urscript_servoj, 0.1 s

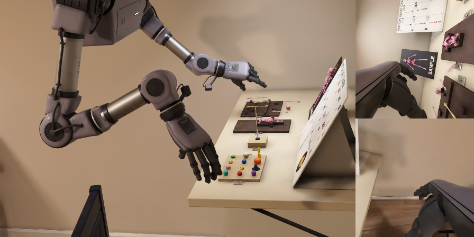R joints -20 10 136 0 -90 40, 326 -305 162, -8 23 -97, 84 -50 -19, 96, tips 15 -12 123, 26 105 124, 5 106 125, -16 106 122, -40 102 103. L joints -44 57 91 -92 -27 108, 351 538 119, 49 57 -66, -87 40 -30, 61, tips 15 8 124, 25 -94 126, 5 -43 74, -11 -40 67, -27 -37 60. Torso joints 690. Base. Camera 668 -1573 724, -27 91 -32, 96 25 -11
servoj([-0.3469, 0.1727, 2.3727, -0.0014, -1.5745, 0.7002]) # right
rq_move(0) # right
set_thumb([0.015, -0.012, 0.123]) # right
set_index([0.026, 0.105, 0.124]) # right
set_middle([0.005, 0.106, 0.125]) # right
set_ring([-0.016, 0.106, 0.122]) # right
set_little([-0.040, 0.102, 0.103]) # right
servoj([-0.7694, 0.9943, 1.5887, -1.6012, -0.4630, 1.8922]) # left
rq_move(92) # left
set_thumb([0.015, 0.008, 0.124]) # left
set_index([0.025, -0.094, 0.126]) # left
set_middle([0.005, -0.043, 0.074]) # left
set_ring([-0.011, -0.040, 0.067]) # left
set_little([-0.027, -0.037, 0.060]) # left
set_torso([0.690])
set_base([0.000, 0.000, 0.0000])

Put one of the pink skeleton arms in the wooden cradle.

servoj([-0.7094, 0.9575, 1.6618, -1.2120, -0.4229, 1.5014]) # left
rq_move(131) # left
set_thumb([0.015, -0.003, 0.125]) # left
set_index([0.024, -0.084, 0.119]) # left
set_ring([-0.011, -0.040, 0.066]) # left
set_little([-0.027, -0.037, 0.059]) # left
